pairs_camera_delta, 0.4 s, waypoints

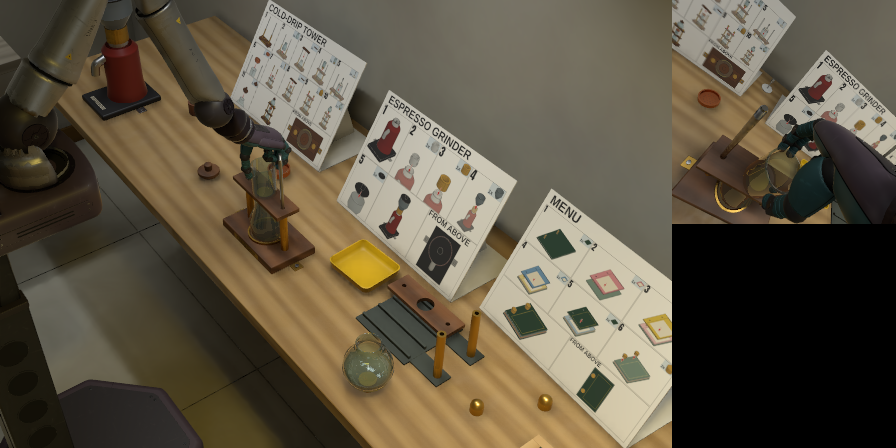R -156 -121 1927, 0 75 66, 81 -39 45, 56, tips 16 10 124, 24 81 125, 7 80 125, -10 43 56, -22 42 51. Base. Camera 1377, 0 -76 -65

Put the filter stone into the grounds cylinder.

position x=+0 y=-26 z=-22 grip=+13 thumb thumb_x=-1 thumb_y=-5 thumb_z=+0 index index_x=+0 index_y=+8 index_z=+0 middle middle_x=+0 middle_y=+8 middle_z=+0 ring ring_x=+0 ring_y=-2 ring_z=+6 little little_x=+1 little_y=-3 little_z=+6 | base forward=+0 left=+0 turn_left=+0.0
